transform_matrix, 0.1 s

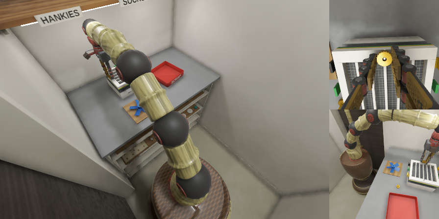R 791 -47 945, 0 0 -100, 100 1 0, 25. Base. Camera 36 143 1512, 45 -39 -80, -65 -76 0
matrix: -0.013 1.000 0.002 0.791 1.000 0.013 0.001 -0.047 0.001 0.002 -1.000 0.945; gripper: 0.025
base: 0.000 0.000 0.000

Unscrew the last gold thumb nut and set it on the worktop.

matrix: -0.483 0.876 0.008 0.792 0.876 0.483 -0.003 -0.048 -0.006 0.006 -1.000 0.945; gripper: 0.016
